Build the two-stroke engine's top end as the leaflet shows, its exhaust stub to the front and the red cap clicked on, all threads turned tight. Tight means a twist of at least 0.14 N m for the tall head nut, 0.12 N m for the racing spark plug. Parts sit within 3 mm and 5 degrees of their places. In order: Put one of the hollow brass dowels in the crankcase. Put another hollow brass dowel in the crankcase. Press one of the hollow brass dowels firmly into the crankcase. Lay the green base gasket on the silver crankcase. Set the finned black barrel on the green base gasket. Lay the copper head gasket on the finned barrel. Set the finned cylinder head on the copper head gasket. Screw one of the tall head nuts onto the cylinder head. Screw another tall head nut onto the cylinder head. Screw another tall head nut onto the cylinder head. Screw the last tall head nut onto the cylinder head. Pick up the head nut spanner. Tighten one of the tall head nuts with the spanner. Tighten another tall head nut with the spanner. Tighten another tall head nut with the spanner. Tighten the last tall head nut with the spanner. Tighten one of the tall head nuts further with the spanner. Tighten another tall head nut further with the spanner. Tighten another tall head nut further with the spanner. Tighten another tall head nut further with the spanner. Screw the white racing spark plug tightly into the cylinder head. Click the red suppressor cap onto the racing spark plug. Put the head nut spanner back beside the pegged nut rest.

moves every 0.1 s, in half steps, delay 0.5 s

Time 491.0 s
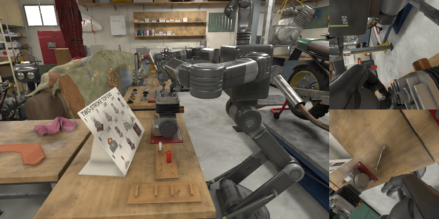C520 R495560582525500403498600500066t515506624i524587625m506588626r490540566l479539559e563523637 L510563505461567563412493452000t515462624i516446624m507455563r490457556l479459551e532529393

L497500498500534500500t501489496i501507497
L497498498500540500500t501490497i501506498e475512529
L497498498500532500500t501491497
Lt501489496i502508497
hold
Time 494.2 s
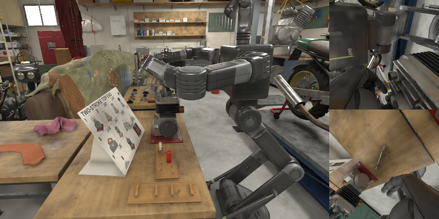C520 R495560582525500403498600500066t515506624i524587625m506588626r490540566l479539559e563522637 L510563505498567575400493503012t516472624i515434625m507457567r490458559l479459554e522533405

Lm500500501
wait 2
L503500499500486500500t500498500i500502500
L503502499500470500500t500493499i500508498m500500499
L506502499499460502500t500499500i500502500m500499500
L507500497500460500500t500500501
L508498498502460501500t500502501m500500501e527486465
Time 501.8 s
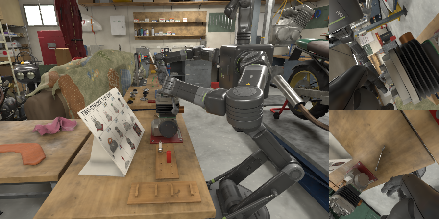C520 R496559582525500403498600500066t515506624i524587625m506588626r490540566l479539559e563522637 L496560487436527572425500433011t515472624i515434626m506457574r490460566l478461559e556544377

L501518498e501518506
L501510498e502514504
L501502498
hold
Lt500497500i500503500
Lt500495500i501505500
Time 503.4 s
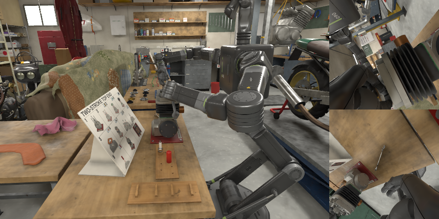C520 R496559582525500403498600500066t515506624i524587625m506588626r490540566l479539559e563522637 L496564487436527572425500433000t515464625i516443627m506457575r490460566l478461559e557548378

Lt504465481i508539478m500500497r500500497l501499497
Lt504469483i507534480m500500497r500500497
Lt504468482m500500497r500500497l501500498
Lm500500497r500500497l500500498
Lm500500497r500500497l500500498
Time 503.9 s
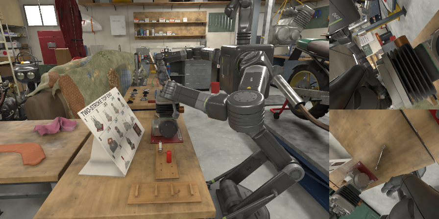C520 R496559582525500403498600500066t515506624i524587625m506588626r490540566l479539559e562522637 L496564486436527572425500433000t515460625i516445626m506456573r490460564l479461558e557548378

hold
Lm500500497r500499498l500499498
hold
Lm500500497r500499498l500499498
hold
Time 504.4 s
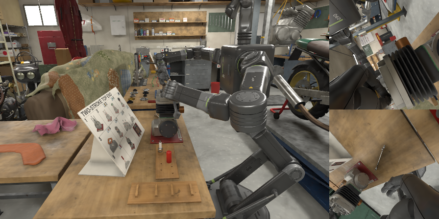C520 R496559582525500403498600500066t515506624i524587625m506588626r490540566l479539559e562522637 L497563485436527572425500434000t515457624i517449625m506456568r490460560l479460555e558547377

hold
L483502510500512500500m500499499r500498499
L482502509500526500500e469532525
L482502509500534500500e461544536
L482502509500534500500e457546541
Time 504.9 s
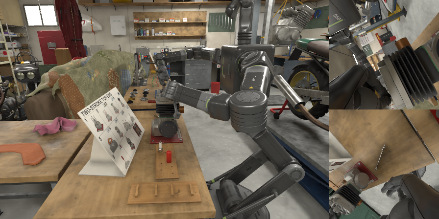C520 R496559582525501403497600500066t515506624i524587625m506588626r490540566l479539559e562522637 L497563485436527572425500434000t515457624i517449625m506456564r490459557l478459552e558547377

L483502510499534502500e455542544
L485502511499534502500e454538546
L487502513500524500500e465528537
L490502515
hold
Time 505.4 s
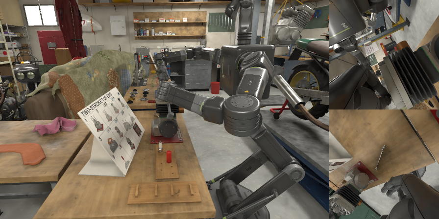C520 R496559581525501403498600500066t515506624i524587625m506588626r490540566l479539559e562523637 L497563485449527581416500446000t515457624i517449625m506455563r490457556l478459551e554551380

hold
L496500509t504472486i506530483m500500501r499500501
L499500504t502489494i502513493m500501505r499501502l500501501e503508502
Lt500509500i499491499m500501509r500502505l501502506e503510502
L498498503t500516501i498484500m500499507r500502508l501502507
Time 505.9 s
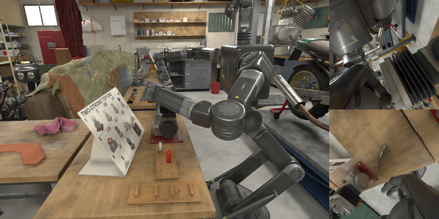C520 R496559581525501403498600500066t515506624i524587625m506588626r490540566l479539559e563523637 L496564484465527590407500463000t515457624i517449625m506455563r490457556l478459551e548558387

L498498503t500518501i498482500m500500502r500501507
Lt500514501i499486501m500500502l500500503
Lt500504500i500496500m500500502r500500502
Lt500499500i500501500
Li500503500m500500502
hold
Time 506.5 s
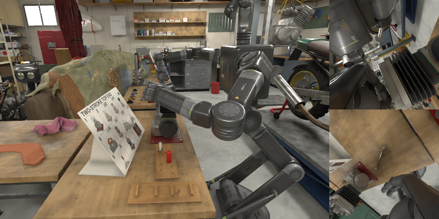C520 R496559582525500403498600500066t515506624i524587625m506588626r490540566l479539559e563523637 L496564485465528589407500463000t515464623i516442624m506456571r490459562l479461556e548559387

L499500504t500499500m500501501
L496502509e494514513
L496502509
hold
hold
hold
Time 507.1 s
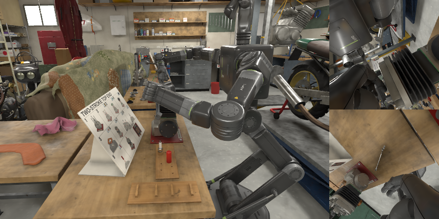C520 R495559582525500403498600500066t515506624i524587625m506588626r490540566l479539559e563523637 L496564485465527589407500463016t515474624i515432625m506456574r490460566l479461559e548559387

L502498501500496500500
L501498503500492500500t500494499i500506499m500500499r500500499
Lt500499500i500501500m500500501r500500501
L503498499t500497500i500503500m500500501r500500501
Lt500498501i500503501
Lt500497500
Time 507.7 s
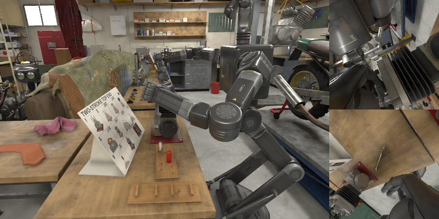C520 R495559582525500403498600500066t515506624i524587625m506588626r490540566l479539559e563523637 L495564487465527589407500463015t515474624i515433625m506457574r490460566l479461559e547561389

Lt500496500i500505500
Lt500495500i501506500
Li501506500
Lt500496500i500501499
Lt500492498i501510497m500500499r500500499
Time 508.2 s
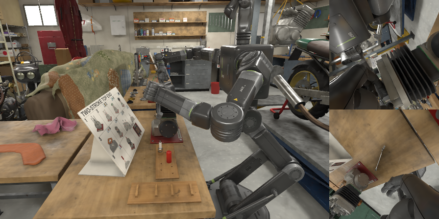C520 R495559582525500403498600500066t515506624i524587625m506588626r490540566l479539559e563523637 L495564487462528588408500460009t515470624i515436625m507457575r490460566l479461559e548561388

Lt501483494i503518493m500500497r500500497l501500498
Lt503476490i505526489
Lt503477490m500500497r500500497l501500497
Lm500500497r500500497
Li505524488m500500497r500500497l501500498
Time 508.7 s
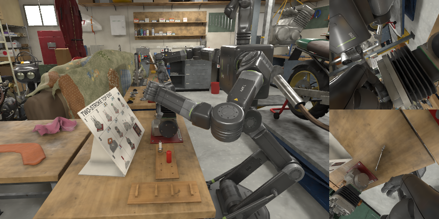C520 R496559582525500403498600500066t515506624i524587625m506588626r490540566l479539559e563523637 L495564487462528588408500460001t515465625i516442626m506457575r490460567l478461559e548561388

Lm500500497r500500497l500500498
Lt503477490m500500497r500500497l500500498
Lm500500497l500500498
Lm500500497r500499497l500499498
Lm500500497l500499498
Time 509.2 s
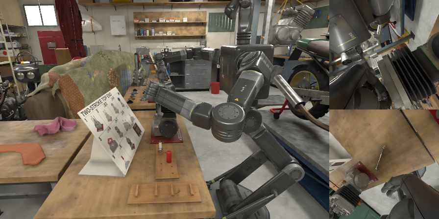C520 R496559582525500403498600500066t515506624i524587625m506588626r490540566l479539559e563523637 L496564486462527588408500460000t515461623i516446625m507456571r490460563l479461556e548561388

Lm500500497
Lm500500497r500499499l500499499
Lm500499498l500499499
Lr499499499l500499499
Lr499499499l500499499
hold
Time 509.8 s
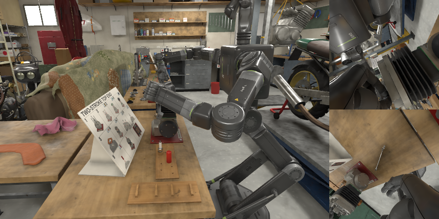C520 R496559582525500403498600500066t515506624i524587625m506588626r490540566l479539559e563523637 L496564487462527588408500460000t515461623i516446625m507456566r490459557l478460553e548561388

Lr500499500
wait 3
L498500503500504500500
L495500504500508500500
L492500504499522502500e470512530
L492500504499532502500e456520547
L492500502500540500500
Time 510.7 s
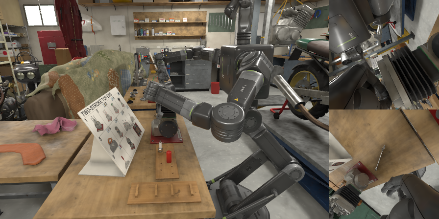C520 R496559582525500403498600500066t515506624i524587625m506588626r490540566l479539559e563523637 L496564487462527588408500460000t516461623i516446625m507454563r490457556l478458551e548561388

L492500502500542500500
L493500503500544500500
L494500505500544500500i505525488
L494500505500544500500
L495500507500542500500t501479491
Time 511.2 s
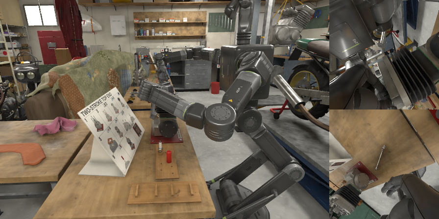C520 R496559582525500403498600500066t515506624i524587625m506588626r490540566l479539559e563523637 L495564487475527593403500474000t516461623i516446625m507454563r490457556l478458551e544563393

L500500507499528502500i506528487
L504500505499514502500t501482493i506529486
hold
hold
hold
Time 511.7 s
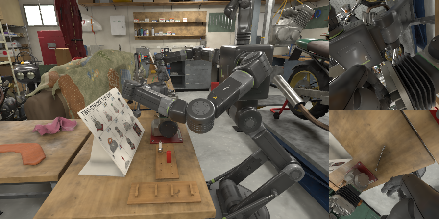C520 R495559582525500403498600500066t515506624i524587625m506588626r490540566l479539559e563523637 L494564487508527596400500509000t517458622i516443626m507454564r490457556l477458551e531562406

L505500503t500490496i503515494
L503500502t500499500i500499500m500500499l500500501
Lt500500499i500499500m500500499l500500501
Lt500501500i499498500m500501500l501500500
Lt500501499i499499499m500501500l501500499
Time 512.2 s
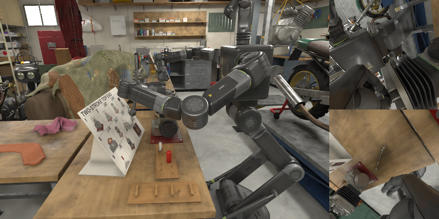C520 R495559582525500403498600500066t515506624i524587625m506588626r490540566l479539559e563523637 L494564487516528595401499517000t518459623i516444626m507454564r490457556l477458551e527561411

Lt500502500i499499499
Lt499510501i499494499m499501504r500502504l501501503
Lt499511501i500494499m499502507r500501505l501502505
Lt499508501m499502507r500501505l501502506
Lt499503501m500501505r500501505l501501505
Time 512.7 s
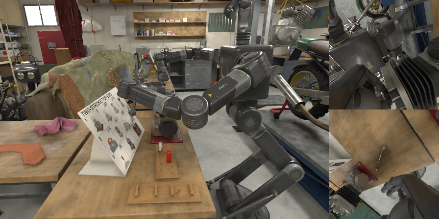C520 R495559582525500403498600500066t515506624i524587625m506588626r490540566l479539559e563523637 L494564487516527595401499517000t517461623i516439627m507454564r490457556l477458551e527561411

Lt499501501i499500500m500500502r500502503
Lm500500502r500501503
Li500501500r500500502l500500501
L502498497
L502494497498498499500r500500501
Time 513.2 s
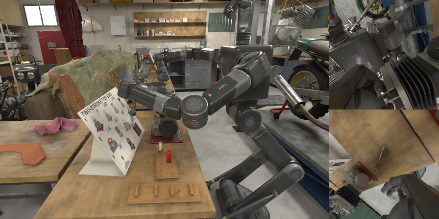C520 R495560582525500403498600500066t515506624i524587625m506588626r490540566l479539559e563523637 L494564487517528595402499518013t516472624i515433626m507457571r490458562l478461556e527561412

L504476498490492500500m500500501e501480484
L506458499482484502500e503468471
L507454500473472504500
L508468498467462502500
L507478500464454500500
L507486500463452497500
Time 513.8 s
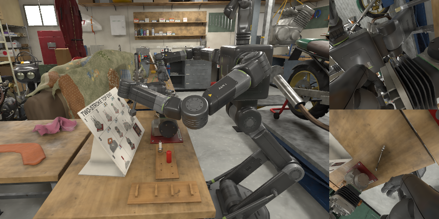C520 R495559582525500403498600500066t515506624i524587625m506588626r490540566l479539559e563523637 L494564487516528595401500517013t515473625i515433626m507457573r490460566l478461559e527561411

L508490503464450492500
L508490503465450491500e515460464
L507492505465450488500
L505490503466450486500
L504492505466450482500
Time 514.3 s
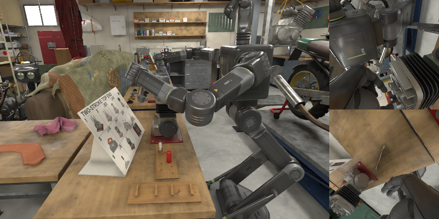C520 R495559582525500403498600500066t515506624i524587625m506588626r490540566l479539559e563523637 L495557487491551586401500490013t515473625i515433626m507457574r490460566l478461559e530554402

L504490505469450479500
L503492507471450475500
L501492506474450475500
L499492504475450473500e486460510
L499492504477450470500e485460511
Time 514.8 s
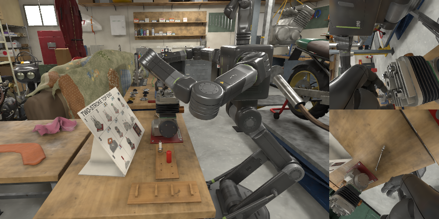C520 R495559582525500403498600500066t515506624i524587625m506588626r490540566l479539559e563523637 L495556488467575558413500451013t515473625i515433626m507457574r490460566l478461559e532545395

L498492503481450468500
L498496503484450467500
L496494502485450465500
L497494501488450465500
L497494501491454467500
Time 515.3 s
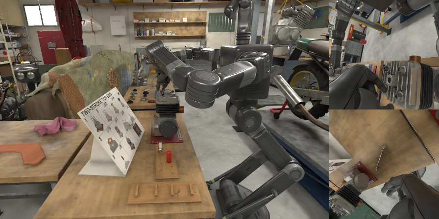C520 R495559582525500403498600500066t515506624i524587625m506588626r490540566l479539559e563523637 L494556488467591524440500420013t515473625i515433626m507457574r490460566l478461559e530536396

L498494499495460472500
L499496497498476482500
L501498498498490492500
hold
hold
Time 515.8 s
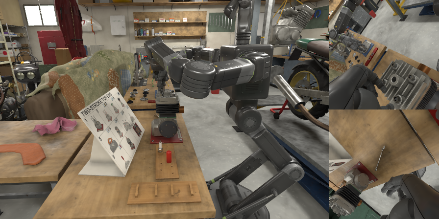C520 R495560582525500403498600500066t515506624i524587625m506588626r490540566l479539559e563523637 L494555488489599503476500403013t515473625i515433626m507457574r490460566l478461559e526529399

hold
L502498497t504499500i500497500m499500501
Lt528486497i499478500m499499514r500501505l501500501
Lt546467485i502449491m497470546r498491535l500501514
Lt544450468i505439479m497418543r494449553l493479540
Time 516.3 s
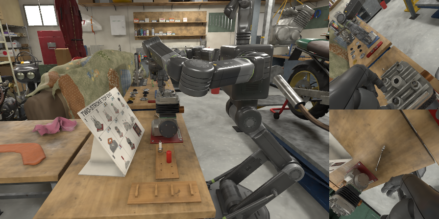C520 R495559582525500403498600500066t515506624i524587625m506588626r490540566l479539559e563523637 L494555488500600500491500400013t515473625i515433626m507457574r490460566l478461559e525528401

Lt518443458i510453476m497400512r493405530l482436537
Lt495455464i509476483m501428484r495413499l479423511
Lm502471483r499453482l487442485
Lt491493496i501501501m502494495r500487490l497476485
Lt497507506i494523518m500521513r500506504l500494495
Lt494522512i491555527m499568515r502544516l503520513
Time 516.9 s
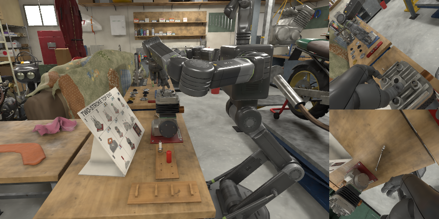C520 R495559582525500403498600500066t515506624i524587625m506588626r490540566l479539559e563523637 L494555488500600500491500400024t563442610i517384618m503424623r488448605l479460579e525528400

Lt484535511i492572520m501595481r505586496l511562511
Lt471543500i498565505m502573454r507583458l517576480
Lt473535494i502538497m503531459r505546447l514553458
Lt482520494i502517496m501506483
Lt493508498m500502493l503502485
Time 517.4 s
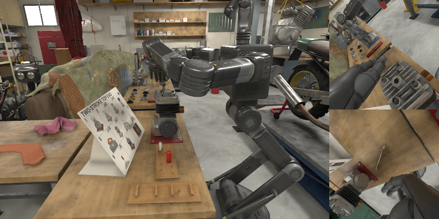C520 R495560582525500403498600500066t515506624i524587625m506588626r490540566l479539559e563523637 L494555488500600500490500400023t557400578i523367608m504358612r483364606l459380588e525528400

Lt498502498i500504499m500500495l501500495
L502502497t498503498l500500498
L503512495
L503520492
L504522491
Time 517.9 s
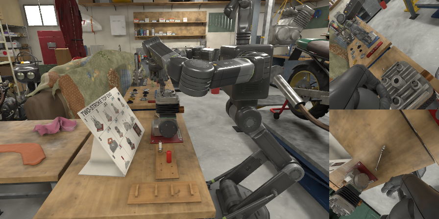C520 R495560582525500403498600500066t515506624i524587625m506588626r490540566l479539559e563523637 L494555488500600500490500400000t526452584i517449626m506456579r490460569l477461564e525528400

L503516492
L503508495
hold
hold
hold
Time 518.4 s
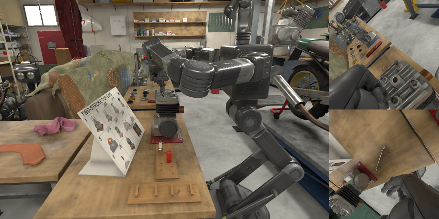C520 R495560582525500403498600500066t515506624i524587625m506588626r490540566l479539559e563523637 L494557488500600500490500400000t522456581i517452624m506456575r490460567l478461560e526529400

L502502501e500494500
L502508504
L502512504
L502514501
L501518498i500498501
L501522496
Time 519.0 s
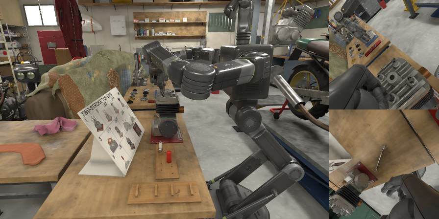C520 R495560582525500403498600500066t515506624i524587625m506588626r490540566l479539559e563523637 L494559487500600500490500400000t522456581i517452624m506456575r490460567l478461560e526531399

L502522494i499495502
Li499495502
hold
Li499493503
hold
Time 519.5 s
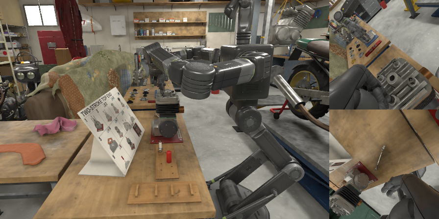C520 R496559582525500403498600500066t515506624i524587625m506588626r490540566l479539559e563522637 L494560489499600500490500400000t522456581i518456623m506456575r490460567l478461560e526530400

L502520494i498491503
L502524494i498490503
L502528494498524499500
L501528496498568499500i498489503
L502528497498608499500i498488504
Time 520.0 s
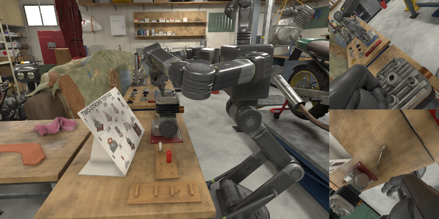C520 R496559582525500403498600500066t515506624i524587625m506588626r490540566l479539559e562522637 L494561489499600501491500400000t522456581i518457623m506456574r490460566l478461560e526531399

L503528499498628499500i498487504e444510595
L501526498498606499500
L501526496498562499500i498487504
Li497486505
Li497485505
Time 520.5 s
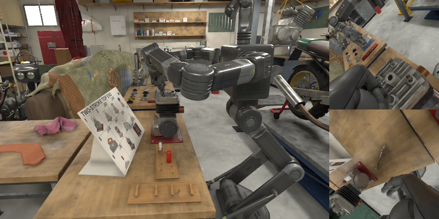C520 R496559582525500403498600500066t515506624i524587625m506588626r490540566l479539559e562522637 L494561488499600501475501403000t521457581i518456623m506456574r490460566l478461560e524532402

Li497484505
Li497483505
L498532496i497483505
L498536496497508501500i497482505
L499536494497550501500i497481505e487504537
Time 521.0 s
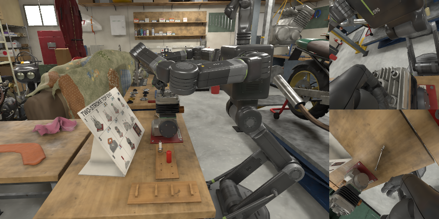C520 R496559582525500403498600500066t515506624i524587625m506588626r490540566l479539559e563523637 L495561489500600501420501440000t522456581i518458622m506456574r490460566l478461560e516532417

L501536496497596501500i496480505e474464570
L501536496498628499500i496478505e473422586
L501536496498636499500i496478505e482400587
L498536496499636497500e493404585
L498536496499630497500i496477506e502420574
L498536496499588497500i496476506e501456552
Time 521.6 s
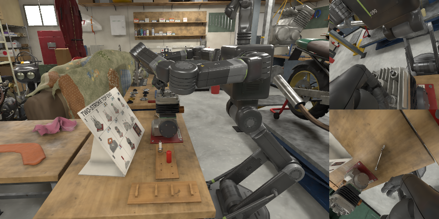C520 R496559582525500403497600500066t515506624i524587625m506588626r490540566l479539559e563523637 L495561489499600501415499448000t522456580i518458622m506456574r490460566l478461560e515531419

L499536497499542497500i496474505
Li495472506
Li495471506
Li495471505
L498526499i495470505
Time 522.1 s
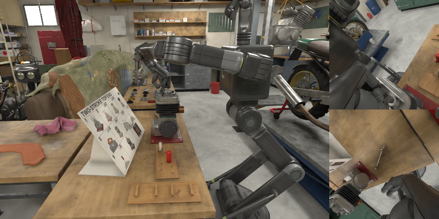C520 R496559582525500403497600500066t515506624i524587625m506588626r490540566l479539559e563523637 L496561488498600500412499548000t521457581i518457623m506456574r490460566l478461560e512508438

L499508497
L501492498501494496500e501494506
L504480501501478496500e504488501
L508476503501450498500e503488495
L512482508500416500500i497478502e504498476
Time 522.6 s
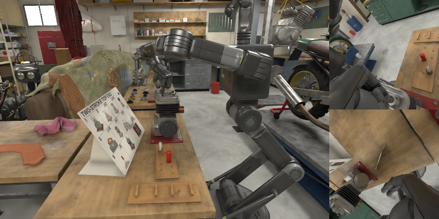C520 R496559582525500403498600500066t515506624i524587625m506588626r490540566l479539559e562522637 L495561488498600500422499563000t522456581i518456623m506456574r490460566l478461560e513504440

L505492513502390501500i501505499e503502463
L498498518501380498500i502514498e509502448
L495500518501378498500i502513498
L498500518500378500500i501510498e518512418
L500498517502378501500i501507498e523522407
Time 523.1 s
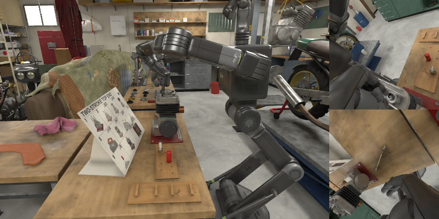C520 R495560582525500403498600500066t515506624i524587625m506588626r490540566l479539559e563523637 L495559489500600500414500552000t522456581i514435628m506456575r490460566l478461560e513503440

L502496518502376501500e533510406
L500496517502378501500e542490415
L499496519502378501500e549458432
L499498519502380501500e552436453
L500498517502386501500e554414478
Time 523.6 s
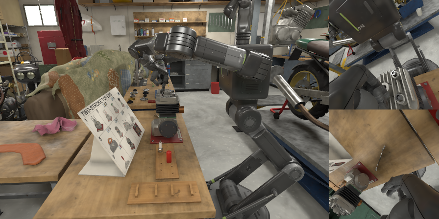C520 R495559582525500403498600500066t515506624i524587625m506588626r490540566l479539559e563522637 L494558493500600499408500461000t522456581i516448626m506456574r490460566l478461560e516503427

L501498516501394503500e554390513
L501496516501400503500e561358559
L503498517501404503500e576332620
L501496513502418501500e585344653
L500496507502436501500e577384645
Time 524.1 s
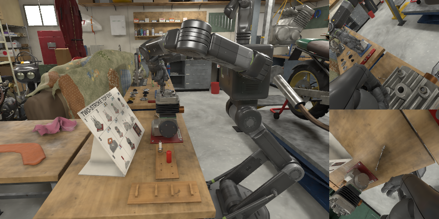C520 R495559582525500403498600500066t515506624i524587625m506588626r490540566l479539559e563523637 L494558498501600499483499401000t522456580i517452625m506456574r490460566l478461560e525498410

L499496502502452501500e554436605
L500498500500460500500e533466571
L500500500500460500500e523480555
L499500504500460500500e517486550
L500506507502464501500e506494541
